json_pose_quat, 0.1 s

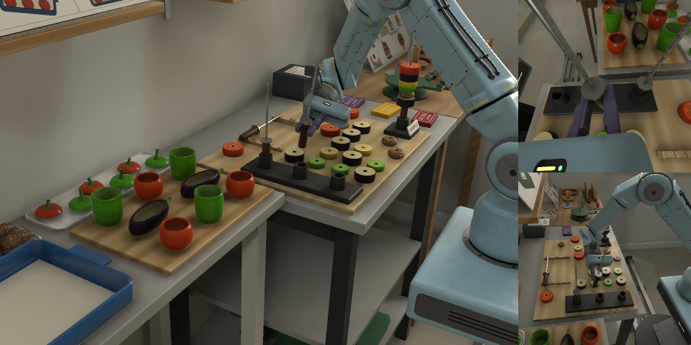R 521 -31 128, 2 92 -39, 99 3 14, 17. Camera -20 1098 636, 45 -78 -45, -86 -51 2
{"arm": {"position": [0.521, -0.031, 0.128], "rotation": [0.352, -0.551, -0.627, -0.423], "gripper": 0.017}}

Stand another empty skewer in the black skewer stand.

{"arm": {"position": [0.512, -0.010, 0.125], "rotation": [0.395, -0.585, -0.578, -0.409], "gripper": 0.000}}
